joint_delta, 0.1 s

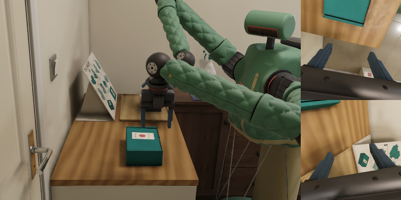R joints 135 23 -120 132 -108 75 -150, 637 -12 189, 69 -14 -71, 70 -13 70, 80. L joints 101 60 -85 109 99 -102 -52, 718 350 192, 0 0 -100, -98 19 0, 79. Torso joints 541. Camera 1033 1337 647, -27 -90 -33, -96 27 4

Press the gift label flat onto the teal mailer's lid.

R500500500501500500500500 L501501500502500499501500
